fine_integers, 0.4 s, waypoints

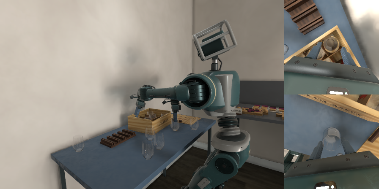R 340 -85 891, 0 0 -100, 57 -82 0, 58. L 612 70 923, 23 26 -94, 76 -65 0, 64. Base. Camera -258 988 1281, 65 -75 -15, -76 -65 -4
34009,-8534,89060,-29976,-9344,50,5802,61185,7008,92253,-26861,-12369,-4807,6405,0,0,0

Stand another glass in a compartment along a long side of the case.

34006,-8544,89557,-29983,-9336,36,5116,56585,10902,97779,-27353,-12037,-4094,7605,2,1,1
